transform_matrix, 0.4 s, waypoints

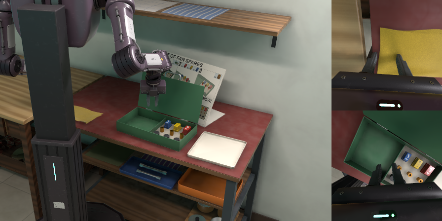R 201 -340 932, 25 5 -97, 20 -98 0, 24. L 363 185 794, -3 -6 -100, -39 -92 7, 46. Base. Camera -1325 -545 1702, 88 8 -46, 11 -99 3
right matrix: 0.948 0.202 0.247 0.201 0.194 -0.979 0.053 -0.340 0.253 -0.002 -0.967 0.932; gripper: 0.024
left matrix: 0.919 -0.393 -0.030 0.363 -0.395 -0.917 -0.059 0.185 -0.004 0.066 -0.998 0.794; gripper: 0.046
base: 0.000 0.000 0.000

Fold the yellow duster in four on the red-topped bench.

right matrix: 0.948 0.202 0.247 0.201 0.194 -0.979 0.053 -0.340 0.253 -0.003 -0.967 0.932
left matrix: 0.922 -0.385 -0.032 0.361 -0.386 -0.919 -0.077 0.181 0.000 0.084 -0.997 0.793; gripper: 0.027
